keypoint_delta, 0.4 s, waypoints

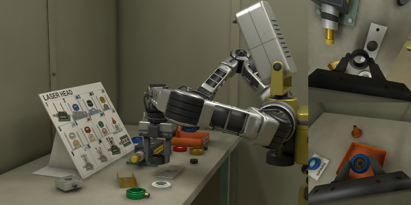R 149 371 1827, -15 71 69, 98 0 22, 55. L 10 384 1391, 0 100 1, 94 0 -34, 55. Base. Camera 441, 0 14 99, 100 0 0

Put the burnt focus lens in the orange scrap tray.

R495532505509500502489500497 L500500500491499503510499497 B500500500
